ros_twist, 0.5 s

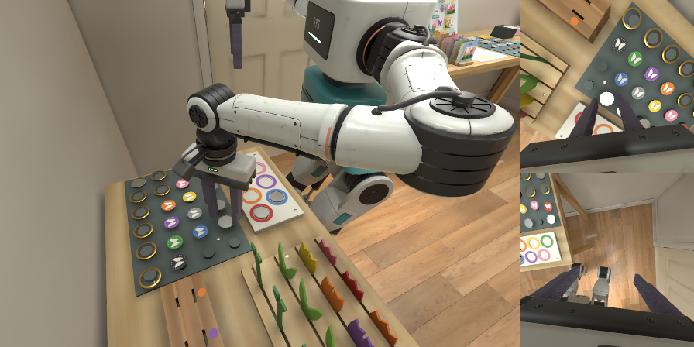R 348 -134 1030, 0 0 -100, 0 -100 0, 128. L 415 338 842, 0 -1 -100, 88 -47 0, 45. Base. Camera 398 703 1285, -12 -74 -67, -99 14 2

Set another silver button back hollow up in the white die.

right_twist: {linear: {x: 0.000, y: 0.000, z: 0.000}, angular: {x: 0.00, y: 0.00, z: 0.00}}
right_gripper: {position: 0.128}
left_twist: {linear: {x: -0.002, y: 0.000, z: -0.024}, angular: {x: 0.00, y: 0.00, z: 0.00}}
left_gripper: {position: 0.045}
cmd_vel: {linear: {x: 0.000, y: 0.000}, angular: {z: 0.000}}
